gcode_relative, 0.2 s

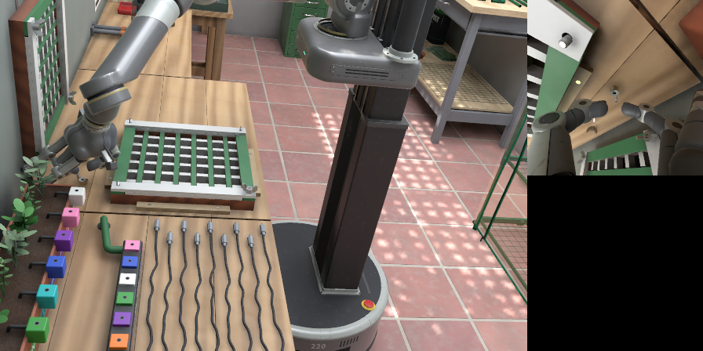R 700 289 822, 25 -32 -91, 83 56 3, 20, tips 0 -23 158, 30 125 157, 0 20 160, -30 122 160. Base. Camera 484 1468 1600, -16 -83 -54, -99 10 13

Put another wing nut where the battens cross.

G91 G1 X0.0 Y0.0 Z-1.6
